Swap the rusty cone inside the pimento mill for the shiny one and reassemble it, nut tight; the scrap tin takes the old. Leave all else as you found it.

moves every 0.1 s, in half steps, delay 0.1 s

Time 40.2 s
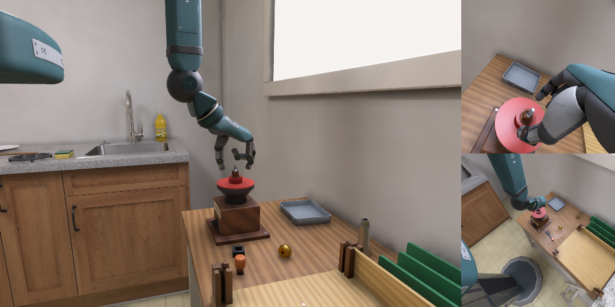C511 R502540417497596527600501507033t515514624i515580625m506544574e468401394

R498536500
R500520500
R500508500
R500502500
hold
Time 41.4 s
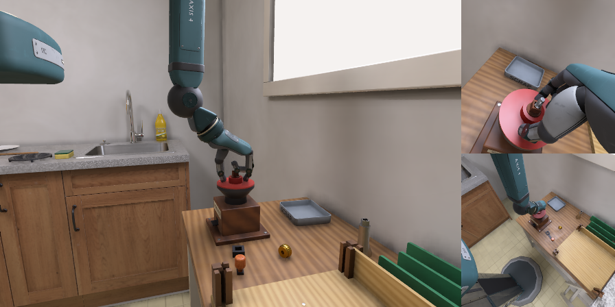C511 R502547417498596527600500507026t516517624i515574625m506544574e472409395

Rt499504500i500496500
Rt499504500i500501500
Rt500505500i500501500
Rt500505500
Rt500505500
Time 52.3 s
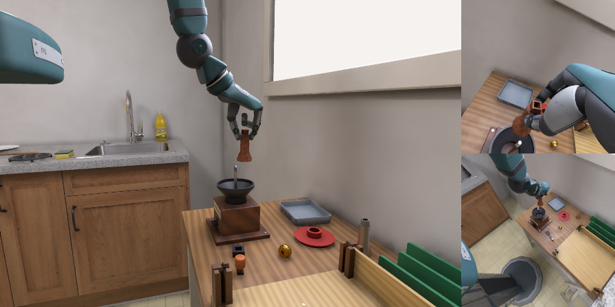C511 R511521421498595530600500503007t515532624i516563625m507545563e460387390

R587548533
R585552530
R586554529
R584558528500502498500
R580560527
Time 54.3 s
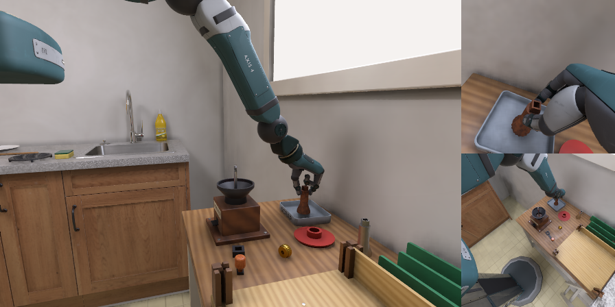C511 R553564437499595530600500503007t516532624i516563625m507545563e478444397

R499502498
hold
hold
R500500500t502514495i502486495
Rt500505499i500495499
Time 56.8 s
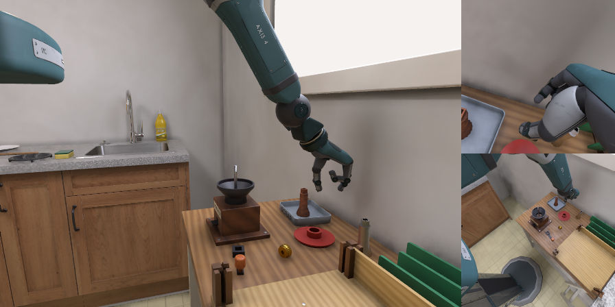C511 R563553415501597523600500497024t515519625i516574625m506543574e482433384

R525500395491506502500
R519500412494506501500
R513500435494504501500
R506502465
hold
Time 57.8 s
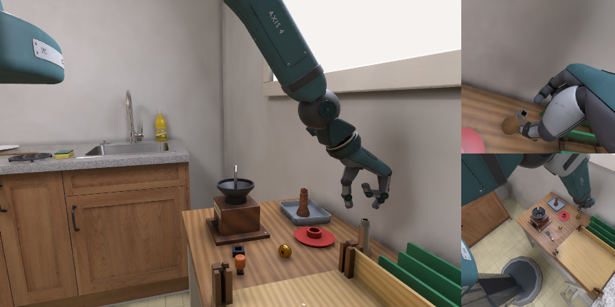C511 R570553387502599517599500489024t515519625i516574625m506543574e484434372

R502502499520524494500
R502504499522526493500
R503506497525528491500
R503510497525526491500
R503514497524526493500
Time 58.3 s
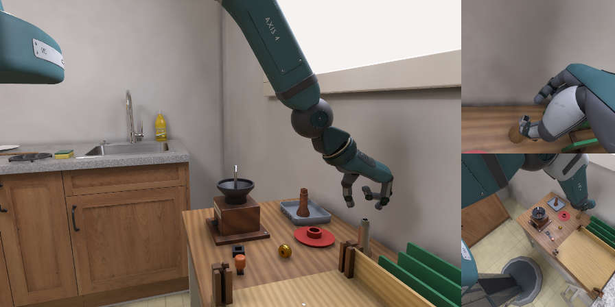C511 R572554387514593533594498466024t515519625i516574625m506543574e485435371

R500524498520522494500
R500532498515516495500
R500542498509508496500
R500548500
R500542500
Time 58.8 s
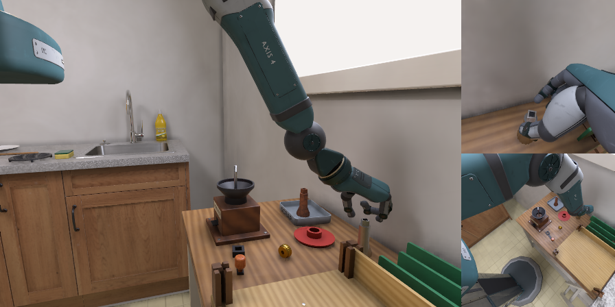C511 R572562387523587543588500453024t515519625i516574625m506543574e485443371

R500530500
hold
R499504498
hold
hold
Rt500506500i500496500
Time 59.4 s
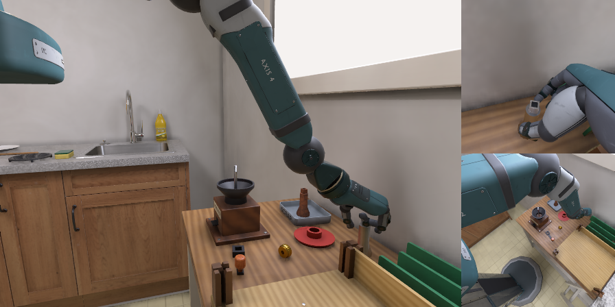C511 R572567387523587543588500453024t515519625i516574625m506543574e484450371

R500500500
Rt500506500i500496500
Rt500505500i500496500
Rt500505500i500496500
Rt500505500i500496500
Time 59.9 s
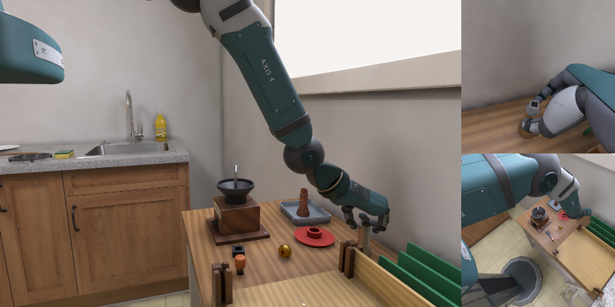C511 R572567387523587543588500453014t515527625i516568625m506543574e484450371

Rt500505500i500496500
Rt500505500i500496500
Rt500500499i500495500
Rt500505498i500496499
Rt501513496i501489496m500500498
Rt502521493i503482493m500500497
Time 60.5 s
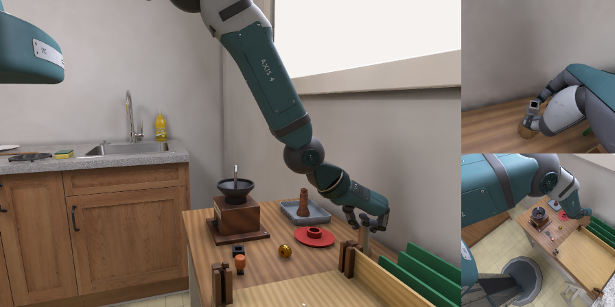C511 R572567387523587543588500453008t515531624i516564626m506543574e484450371

Rt502522492i503481493m500500497
R500496500t502521493m500500497
R500492500m500500497
R498480501m500500497
R492466506m500500497
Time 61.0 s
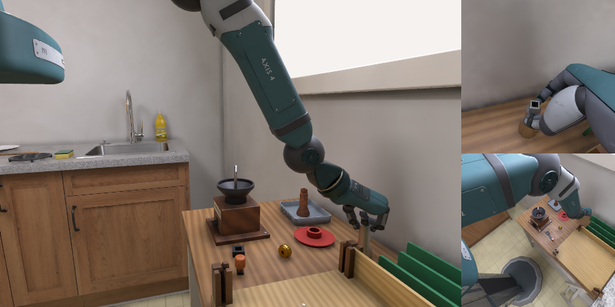C511 R572566387523587543588500453006t515533624i516563625m506544569e485449371

R475448521500496500500
R455436535500492500500m500500497
R440432543500492500500
R431434547500490500500m500500497
R427438548500490502500
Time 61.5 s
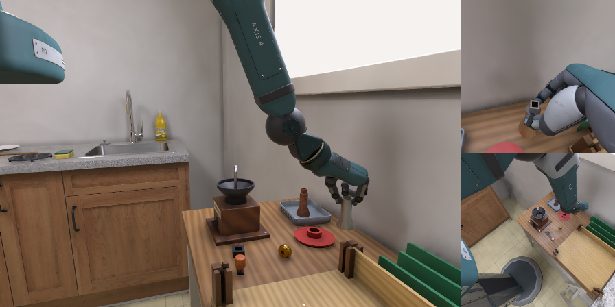C511 R562552394521587544590500457006t514533624i516563625m506544565e484432374

R426442550500490502500
R423444548500490500500t504520493m500501499
R419444547500488500500
R418444544500488502500
R418444542500488502500
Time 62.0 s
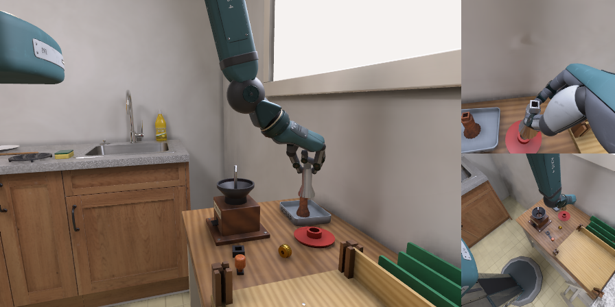C511 R544538404518587546594499465006t515533624i516563625m506545563e478411380

R417446538502488500500
R414448535502490500500
R410450532501488502500
R411450530500488502500
R412454526500488500500
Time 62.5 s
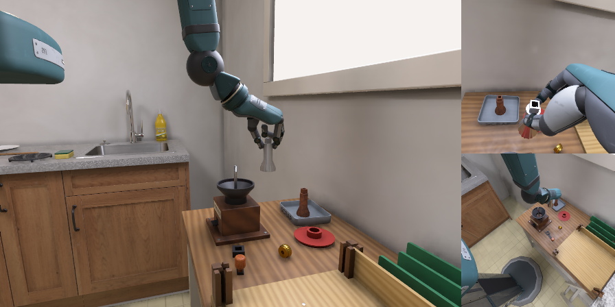C511 R519523413512587547597500476006t515533624i516563625m506545563e468395385

R416460523500488500500
R434478517
R454496512501494502500
R475512509
R491518504500498500500
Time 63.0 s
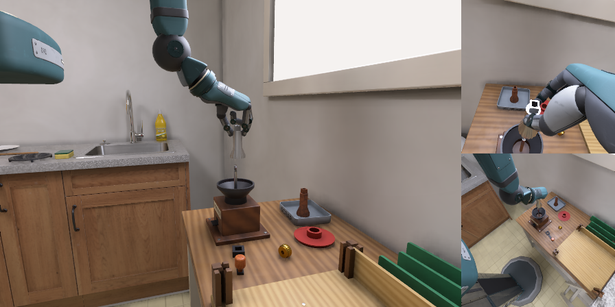C511 R503517416508587548599500483006t515533624i516563625m506545563e459386388

R498512501
hold
hold
R500502502
R500508502
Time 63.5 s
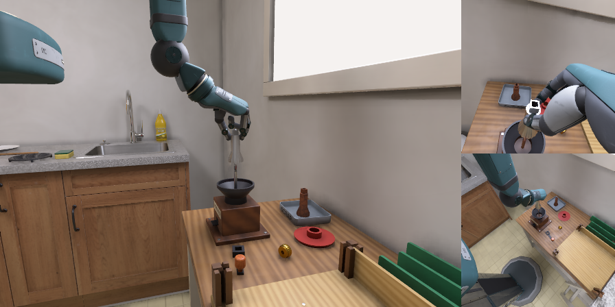C511 R502520417508587548599500483006t515533624i516563625m506545563e461388389

R498510501
R498510500
R498510500
R500508500
hold
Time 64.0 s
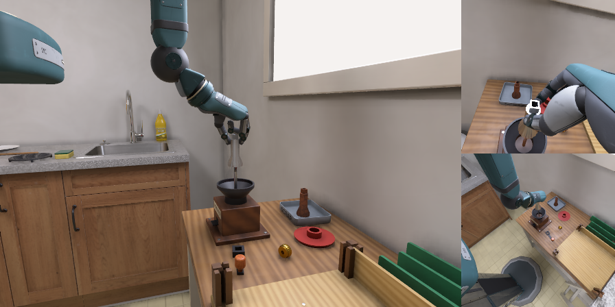C511 R502523417508587549599500484006t515533624i516563625m506545563e463390390

R500500500
hold
hold
R500504498
R500510498
R500514500
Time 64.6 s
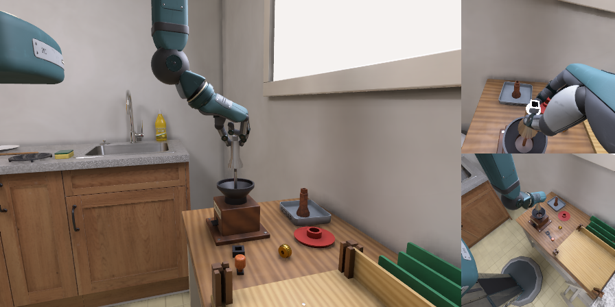C511 R502524417508587548599500483006t515533624i516563625m506545563e463391391

R498514500
R498512500
R498512500
R500506500
hold
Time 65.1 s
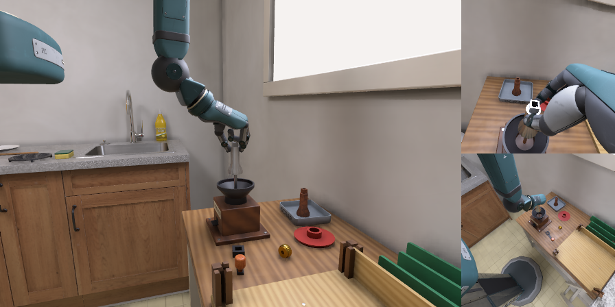C511 R502528417508587548599500484006t515533624i516563625m506545563e466395392

hold
hold
R502516499t504519494i502483494
R504532499
R504534499496498501500t504518494i502484494
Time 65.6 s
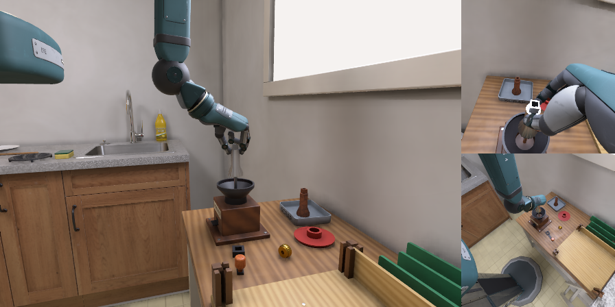C511 R502530417508587548599500483006t516533624i515563625m506545563e466397392

R502530500491494502500t503517494i503484495
R502530500487488501500
R503534503484484500500i502485495
R503534503485486501500
R503528503489488502500
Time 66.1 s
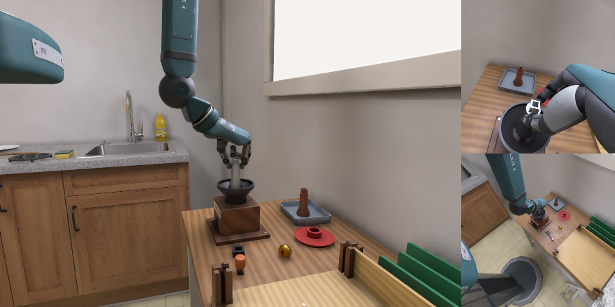C511 R502538417504591541600500491007t517532624i516563625m506545563e470404394

R502524500494494501500
R502520500
R502512500t501517494i502486495
hold
hold
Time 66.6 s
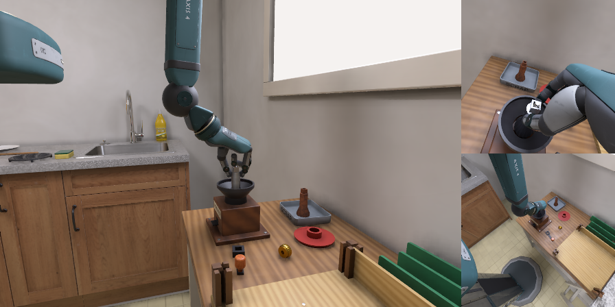C511 R502544417502593537600500496007t517532624i515562625m506545563e472408395

hold
R502504500
R504504501
R503504503
R501504504
R500504502
R498504501
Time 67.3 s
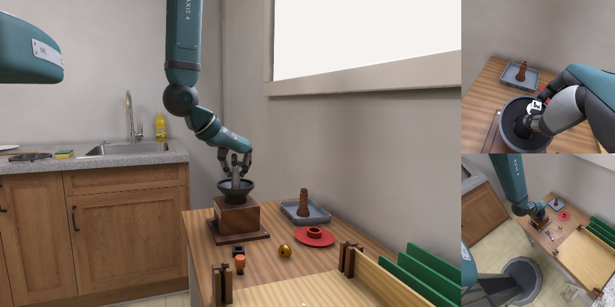C511 R502544417501593537600500497007t516531624i515562624m506545563e472408395

R498504500
R499504498
R501502496
R503498497t500517495
hold
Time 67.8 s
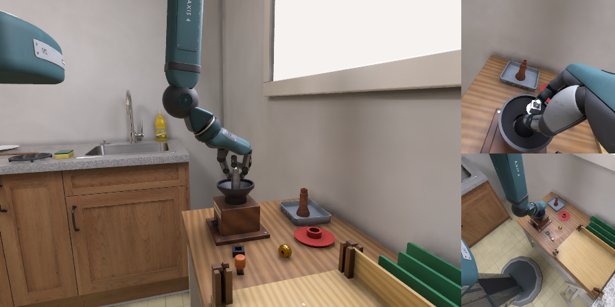C511 R502545417501593537600500496007t516532624i515563625m506545563e472409395

R504498499
R506498501
hold
R502498500
hold
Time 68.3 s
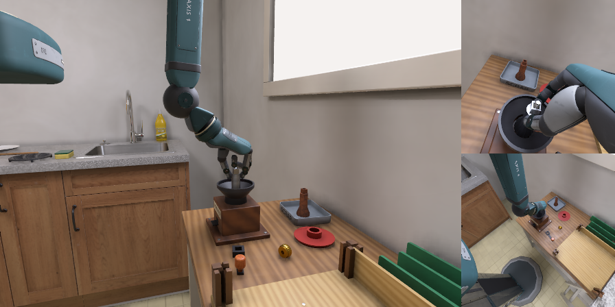C511 R503545417501593536600500496007t515531624i515562624m506545563e472409395

R500498500
hold
hold
R502506500
R502512500
hold
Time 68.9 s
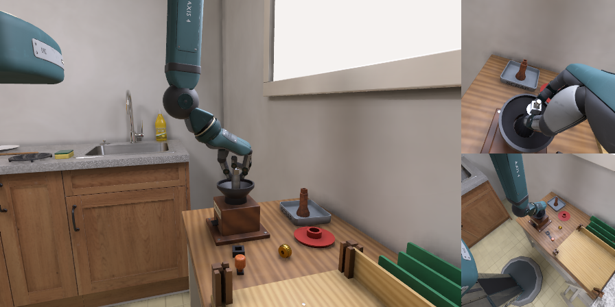C511 R502545417501593537600500496007t515532624i515562624m506545563e472409395

hold
R500500498
hold
Rt502513496i502490497
R502500500t501505499i501497499
Rt500499500i500501500
Rt500497500i500503500
Rt500495500i500505500
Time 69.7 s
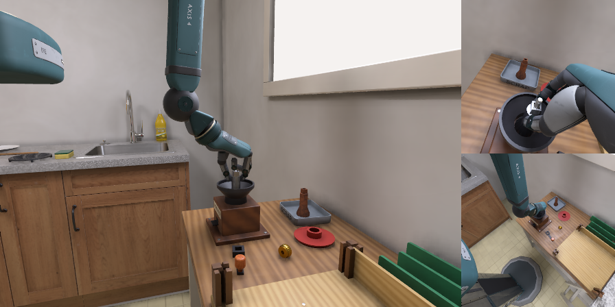C511 R502546417501593537600500496009t514530625i516563625m506545563e473411395

Rt501482499i500517500m500499505
Ri500513501m500498507
Rt501490500m500499508
Ri500502500m500500506
Rm500501504
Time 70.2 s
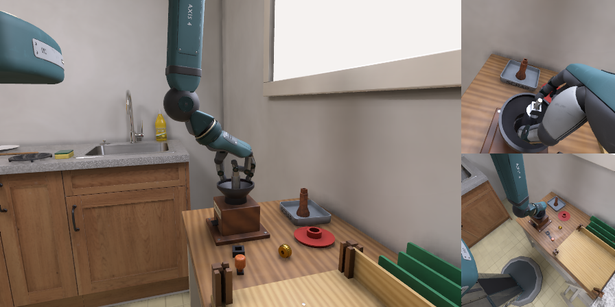C511 R503546417501593537600500496032t515514624i516578625m506543568e473411395

R498496500t500501500
R498480500
R500458498i500501500m500500501
R509440498
R517434498498500501500
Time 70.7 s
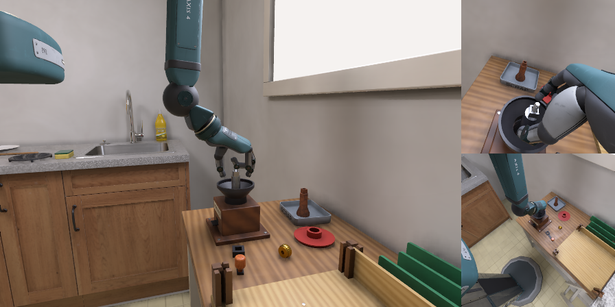C511 R503542417502593537600500496033t515514624i516579625m506544574e471406394

R543448494496502501500
R571472488496504501500
R589502480494506501500
R596524475494506501500
R593542471494506499500
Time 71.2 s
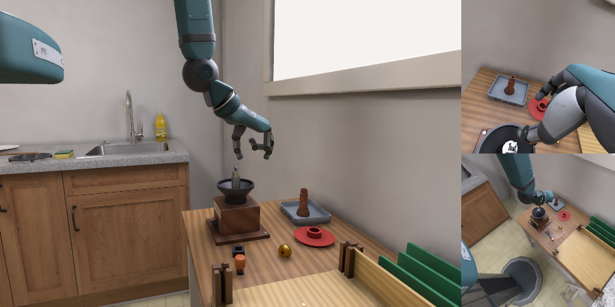C511 R514532415502594534600500494033t515514624i516580625m506544574e469398389

R588552467494506499500
R580564466494506499500
R572572466496504501500
R559582469496504499500
R545586474
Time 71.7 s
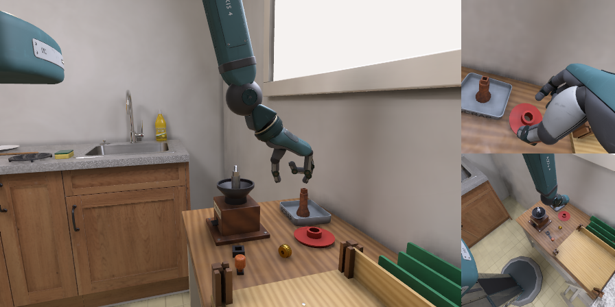C511 R538547407502596529599501489033t515514624i516580625m506544574e478415384

R527576482498502500500
R512556491
R503532495
hold
hold
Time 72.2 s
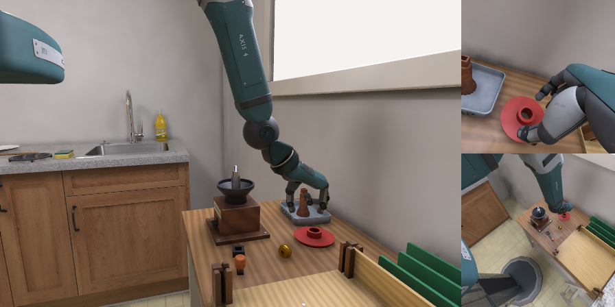C511 R545564404503596527599501488033t515514624i516580625m506544574e483432382

hold
R515518499
R527536500500502500500
R527552500
R521554499
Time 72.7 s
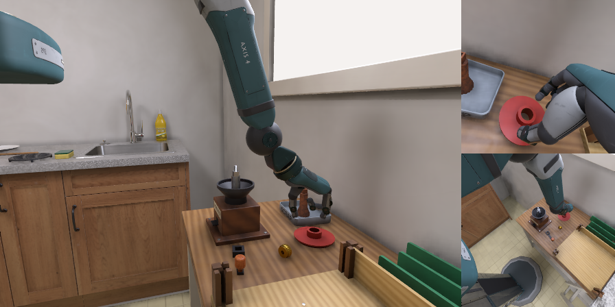C511 R548568404503596527599501487033t515514624i516580625m506544574e483437382

R511546498
R502530499500500498500
R500516498
hold
hold
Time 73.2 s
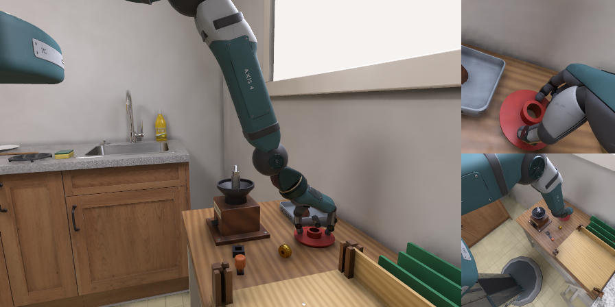C511 R551578404503596527599500487033t515514624i516580625m506544574e483448381

hold
Rt500505500i500495500
hold
hold
Rt499504500i499496500
Rt499504500i499496500
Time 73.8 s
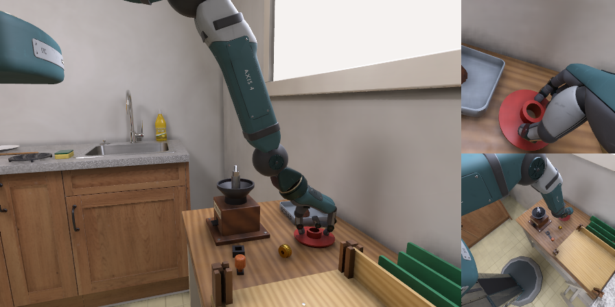C511 R551578404503596527599500487027t516517624i516575625m506544574e483448381

Ri500496500
Rt500505500i500496500
Rt500505500i500496500
Rt500505500i500496500
Rt499505500i500501500
